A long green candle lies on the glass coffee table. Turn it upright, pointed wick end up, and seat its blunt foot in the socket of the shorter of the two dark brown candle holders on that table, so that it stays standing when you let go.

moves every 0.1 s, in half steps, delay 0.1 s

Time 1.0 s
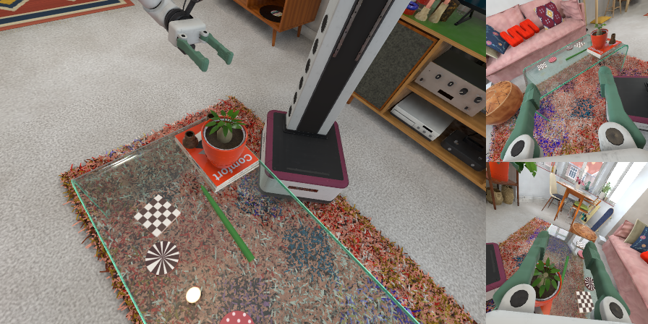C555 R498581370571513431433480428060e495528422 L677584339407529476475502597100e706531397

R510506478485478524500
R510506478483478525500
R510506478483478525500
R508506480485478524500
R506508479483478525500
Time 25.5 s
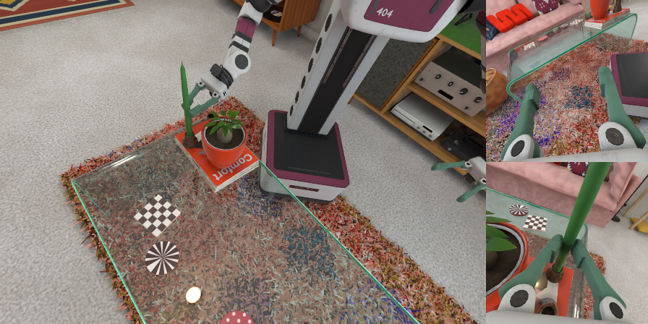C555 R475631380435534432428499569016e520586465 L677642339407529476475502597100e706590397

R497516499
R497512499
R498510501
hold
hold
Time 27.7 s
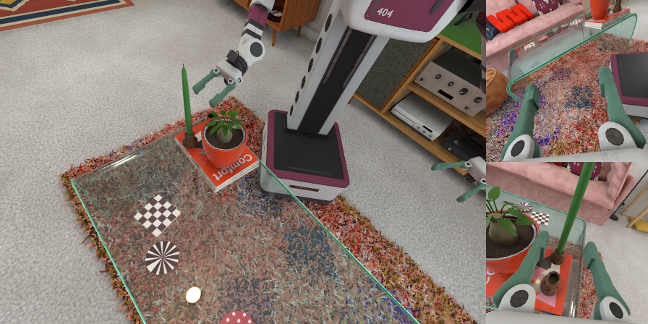C555 R487625393435534433428499569060e530577477 L677642339407529476475502597100e706590397

R506498506
hold
hold
hold
hold
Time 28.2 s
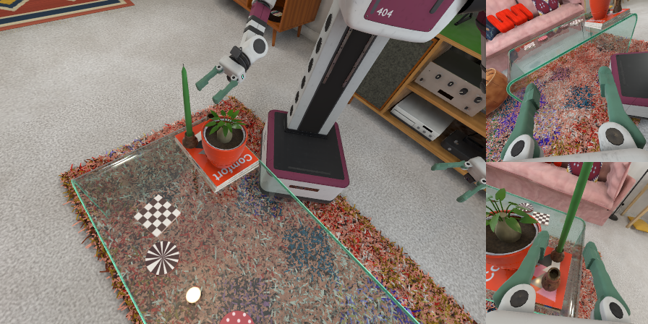C555 R488624394435534432428499569060e530576478 L677642339407529476475502597100e706590397

hold
hold
hold
hold
hold
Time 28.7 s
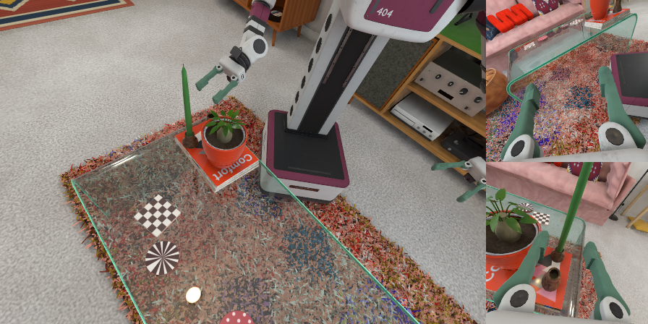C555 R488624394435534432428499569060e530576478 L677642339407529476475502597100e706590398

done
